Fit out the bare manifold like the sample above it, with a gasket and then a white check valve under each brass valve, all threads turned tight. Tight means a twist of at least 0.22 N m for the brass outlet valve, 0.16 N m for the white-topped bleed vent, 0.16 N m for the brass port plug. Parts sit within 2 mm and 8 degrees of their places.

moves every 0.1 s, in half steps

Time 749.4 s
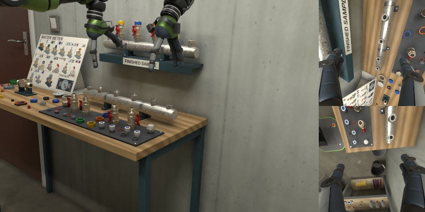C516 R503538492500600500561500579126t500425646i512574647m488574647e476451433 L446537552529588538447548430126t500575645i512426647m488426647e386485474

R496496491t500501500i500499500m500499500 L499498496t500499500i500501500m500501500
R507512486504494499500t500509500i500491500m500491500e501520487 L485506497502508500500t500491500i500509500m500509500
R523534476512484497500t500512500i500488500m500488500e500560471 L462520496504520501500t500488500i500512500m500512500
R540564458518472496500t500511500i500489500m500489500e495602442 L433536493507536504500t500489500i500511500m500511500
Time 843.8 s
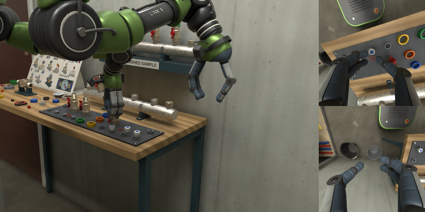C516 R531548436500600500416500554037t500472646i512527647m488527647e456509387 L460580490500600500448500585016t500517646i512483646m488484646e385509463

L498516500
L498532498
L498544498
L498542498
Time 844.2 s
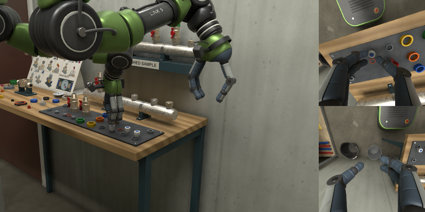C516 R531548436499600500416500554037t500472646i512527647m488527647e456509387 L460585490500600500448500585016t500517646i512483646m488484646e386509463

L498528498
hold
hold
hold
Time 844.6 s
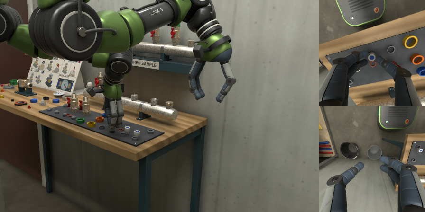C516 R531548436499600500416500554037t500472646i512527647m488527647e456509387 L460588490500600500448500585016t500517646i512483646m488484646e387509463

Lt500495500i500504500m500504500
Lm500505500
Lt500495500i500504500
Lt500494500i500505500m500505500
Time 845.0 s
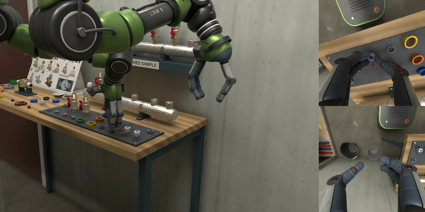C516 R531548436499600500416500554037t500472646i512527647m488527647e456509387 L460588490500600500448500585008t500513646i512487646m488488646e387509463

Lt500500499m500505500
Lt500501499i500505500m500505500
Lt500499499i500499500m500501499
Lt500494499i500501499m500502499
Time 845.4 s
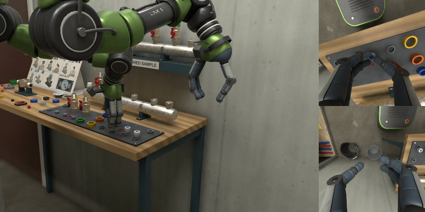C516 R531548436499600500416500554037t500472646i512527647m488527647e456509387 L460588490500600500448500585005t500513645i512490647m488491647e386509463

Lt500492498i500503498m500503498
hold
L498496500t500495498
L498474500t500494498i500504499m500504499
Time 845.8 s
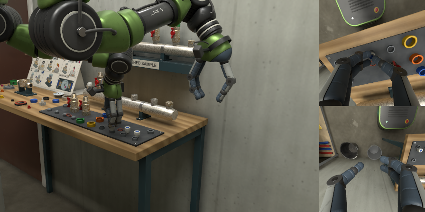C516 R531548436499600500416500554037t500472646i512527647m488527647e456509387 L460587490500600500448500585001t500509645i512490646m488491646e386509463

L500448500m500504498
L498424500502502500500t500495499i500503499
L497412505t500496498m500504498
L495410522502500502500i500504498
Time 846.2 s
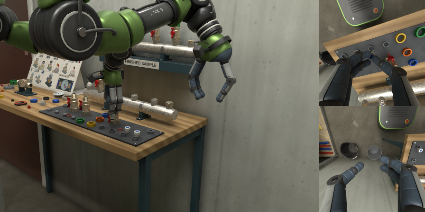C516 R531548436499600500416500554037t500472646i512527647m488527647e456509387 L460575490500600501448499586001t500509645i512490646m488491646e384509463

L496416544t500494497i500505498m500504498
L494432573502500502500t500493497m500505498
L492450598502500502500i500506498
L488470618t500495498i500504499m500503499
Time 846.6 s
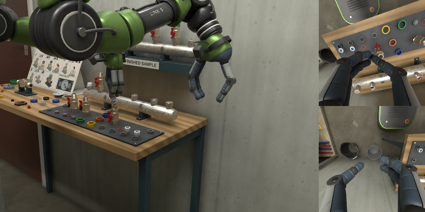C516 R531548436499600500416500554037t500472646i512527647m488527647e456509387 L459563503499600501448498585001t500509645i512490646m488491646e385509464

L486484628504500501500
L487492632505500503500i500504498m500504499
L487494632t500494497i500505497m500505498
L488494634505500503500t500493497m500506498
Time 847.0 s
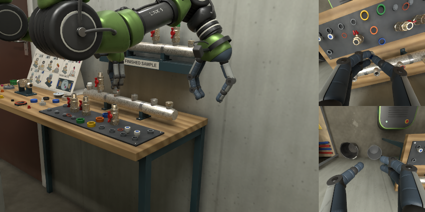C516 R531548436500600500416500554037t500472646i512527647m488527647e456509387 L457562526498600503448497585001t500508645i512490646m488491646e390508469

L488494634
L488494634504500501500i500506498
L488494628504500501500
L490496607
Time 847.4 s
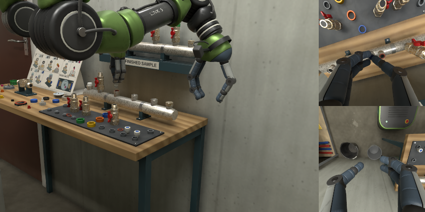C516 R531548437499600500416500554037t500472646i512527647m488527647e456509387 L455561549497600504448495585001t500508645i512490646m488491647e397506477

L492496580
L494496546
Lt500494498i500504498m500505498
Lt500496498m500504498
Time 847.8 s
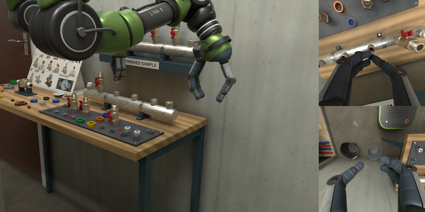C516 R531548437500600500416500554037t500472646i512527647m488527647e455509387 L454561558497600505448494585001t500508645i512490646m488491647e400504483

hold
Li500503499
hold
L498508498
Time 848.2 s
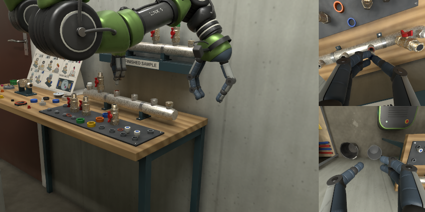C516 R531548436500600500416500554037t500472646i512527647m488527647e455509387 L454561557497600505448494585001t500509645i512490646m488491646e400504483

L498524500
L498534500
L498536500
L498534498
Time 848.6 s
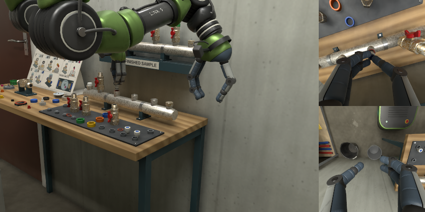C516 R531548437500600500416500554037t500472646i512527647m488527647e455509387 L454566558497600505448494585001t500509644i512490646m488491646e400504483

L498530498
L498522498
L498514498t500495498i500504498
hold
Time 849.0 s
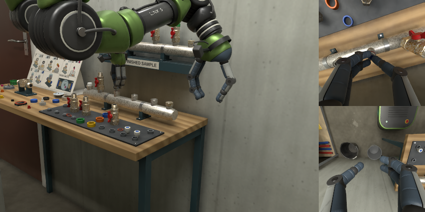C516 R531548436500600500416500554037t500472646i512527647m488527647e455509387 L454570558497600505448494585001t500509644i512490646m488491646e401503483

Lt500494498m500504498
Lt500493497i500505498m500505498
hold
Li500506498
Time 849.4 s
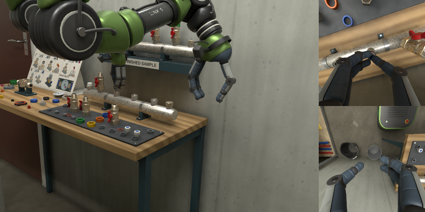C516 R531548436500600500416500554037t500472646i512527647m488527647e456509387 L454570558497600505448494585001t500509644i512490646m488491646e401503483

hold
L500500498t500496499i500503499m500503499
L500498498500500498500t500502500i500499500m500499500
L498494500495500495500t500506501i500496501m500496501
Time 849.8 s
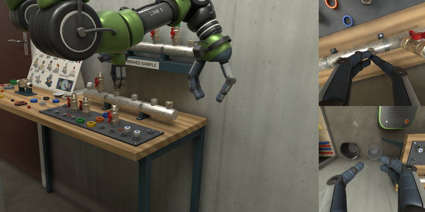C516 R531548437500600500416500554037t500472646i512527647m488527647e456509387 L454570558497600505448494585002t500509644i512490646m488491646e401503483

L496490501490500492500t500507501m500495501
L496490501490500494500
hold
Li500499500m500499500
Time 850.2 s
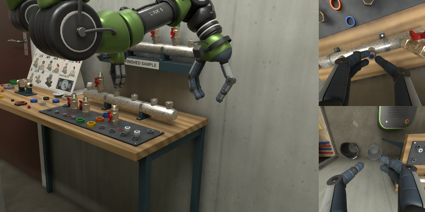C516 R531548437500600500416500554037t500472646i512527647m488527647e455509387 L454569558500600500448500585012t500516646i512486647m488486647e400503484

hold
Lt500499500
hold
Lt500495500i500506500m500506500
